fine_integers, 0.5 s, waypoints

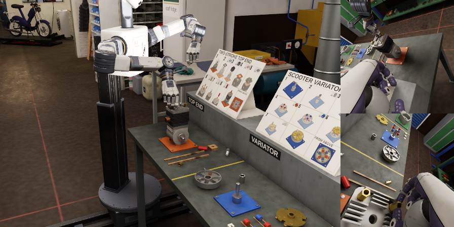R 494 -318 216, 0 1 -100, 64 -77 -1, 2, tips 16 35 106, 18 60 107, 7 45 62, -10 42 56, -22 42 51. L 395 152 322, 0 0 -100, -7 100 0, 15, tips 17 -26 106, 17 -68 107, 7 -43 74, -10 -40 66, -22 -40 59. Base. Camera 1137 -1717 787, -40 84 -36, 91 42 -1
49384,-31756,21555,-29441,-10612,-52,203,1570,3541,10610,1817,5960,10742,668,4528,6248,-982,4227,5584,-2191,4173,5056,39488,15227,32214,1145,-31348,-27,1466,1660,-2611,10630,1713,-6823,10726,651,-4330,7388,-955,-3999,6608,-2157,-3954,5919,0,0,0

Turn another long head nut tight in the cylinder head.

49715,-31343,21615,-31275,3297,0,35,1856,4484,10161,1926,5253,10383,671,4449,6299,-992,4246,5570,-2155,4175,5045,39646,15308,32170,1152,-31335,4,1460,1661,-2595,10631,1679,-6824,10721,649,-4337,7369,-959,-4008,6609,-2140,-3950,5884,8,10,1
